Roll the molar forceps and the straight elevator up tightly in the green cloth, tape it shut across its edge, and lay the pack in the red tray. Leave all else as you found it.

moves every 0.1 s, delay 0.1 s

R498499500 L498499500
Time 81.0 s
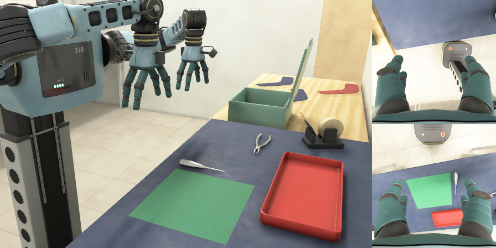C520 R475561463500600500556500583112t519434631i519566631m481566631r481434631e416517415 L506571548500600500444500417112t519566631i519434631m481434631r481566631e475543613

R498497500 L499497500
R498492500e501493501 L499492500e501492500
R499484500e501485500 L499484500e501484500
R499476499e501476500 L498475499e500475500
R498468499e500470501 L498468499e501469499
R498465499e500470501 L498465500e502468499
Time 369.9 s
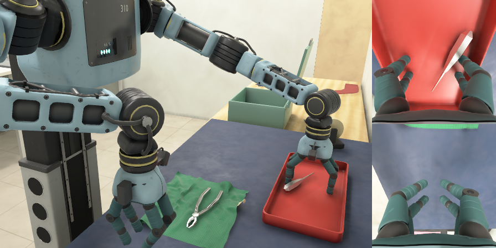C520 R481595371500600500591500458022t519481631i519519631m481519631r481481631e412521344 L584615450500600500410500544090t519553632i519447631m481447631r481553631e530538501

hold
hold
hold
L497499497
L495499493
L494499489
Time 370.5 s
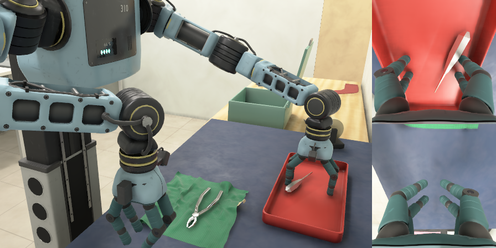C520 R481595371500600500591500458022t519481631i519519631m481519631r481481631e412521344 L583615449500600500410500544090t519554632i519447631m481447631r481553631e530538500

L494500488
L494500488
L494500490
L495499494
hold
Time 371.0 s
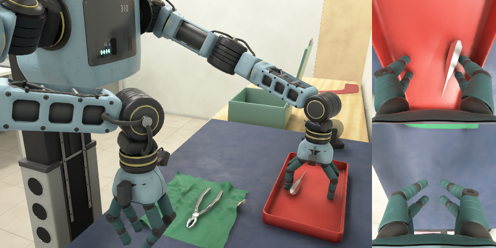C520 R481595371500600500591500458022t519481631i519519631m481519631r481481631e412521344 L581616444500600500410500544090t519554632i519447631m481447631r481553631e528538495

L498499500
Lt500497500i500504500m500505500r500496500
hold
Li500504500r500496500
Lt500497500i500505500m500505500r500496500
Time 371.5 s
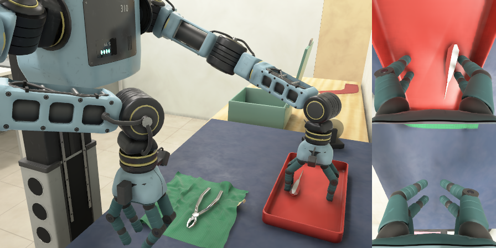C520 R481595371500600500591500458022t519481631i519519631m481519631r481481631e412521344 L581616444500600500410500544085t519551632i519450631m481451631r481550631e528538494

Lm500505500r500496500
Lt500497500i500505500m500505500r500496500
Lt500497500i500505500m500505500r500496500
Lt500497500i500505500m500505500r500496500
Lt500497500i500505500m500505500r500496500
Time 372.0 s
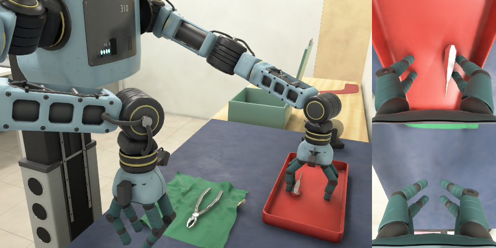C520 R481595371500600500591500458022t519481631i519519631m481519631r481481631e412521344 L581616444500600500410500544075t519547632i519456631m481457631r481545631e528538494

Lt500497500i500505500m500505500r500496500
Lt500497500i500505500m500505500r500495500
Lt500497500i500505500m500505500
Lt500496500i500505500m500505500r500495500
Li500505500m500505500r500495500
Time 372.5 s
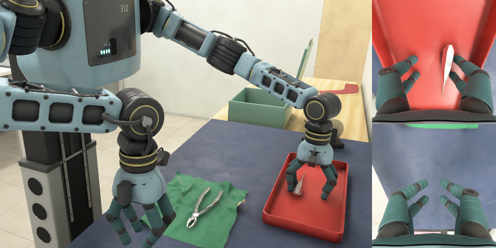C520 R481595371500600500591500458022t519481631i519519631m481519631r481481631e412521344 L581616444500600500410500544064t519543632i519463631m481463631r481539631e528538494

Lt500496500i500505500m500505500r500495500
Lt500496500i500505500m500505500r500495500
Lt500496500i500505500m500505500r500495500
Lt500496500i500505500m500505500r500495500
Lt500496500i500505500m500505500r500495500
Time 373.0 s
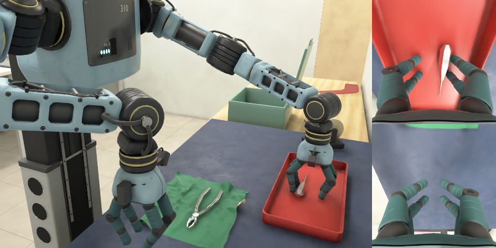C520 R481595371500600500591500458022t519481631i519519631m481519631r481481631e412521344 L581616444500600500410500544052t519538632i519469631m481469631r481533631e528538494

Lt500495500i500505500m500505500r500495500
Lt500495500i500505500m500505500r500495500
Lt500495500i500506500m500505500r500494500
Lt500494500i500506500m500505500r500494500
Lt500494500i500506500m500505500r500494500
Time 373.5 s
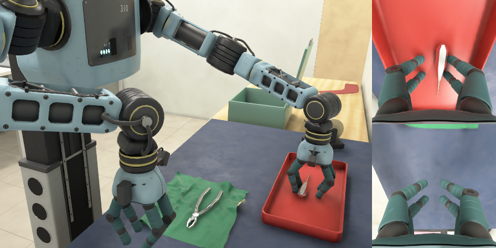C520 R481595371500600500591500458022t519481631i519519631m481519631r481481631e412521344 L581615444500600500410500544038t519531632i519476631m481476631r481526631e528538494

Lt500494500i500506500m500505500r500494500
Lt500494500i500506500m500505500r500494500
Lt500493500i500506500m500505500r500494500
Lt500493500i500506500m500505500r500494500
Lt500493500i500506500m500505500r500494500
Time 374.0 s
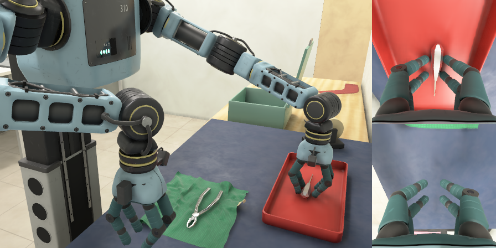C520 R481595371500600500591500458022t519481631i519519631m481519631r481481631e412521344 L581615444500600500410500544021t519522632i519485631m481483631r481518631e528538494

Lt500498499i500501500m500505500r500494500
Lm500505500r500494499
Lt500497499i500503499m500501500r500498499
Lt500490497i500512495m500509496r500490496
Lt500485495i500521491m500518491r500481491
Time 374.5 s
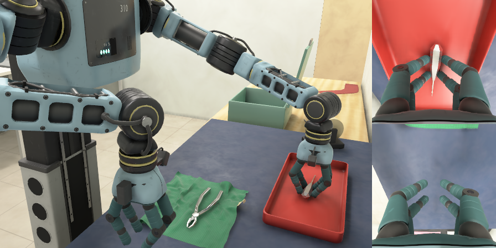C520 R481595371500600500591500458022t519481631i519519631m481519631r481481631e412521344 L581615444500600500410500544019t519520631i519485632m481487632r481514632e528538494

Lt500481493i500527486m500524487r500475487
Lt500483493i500527486
Li500526487
hold
hold
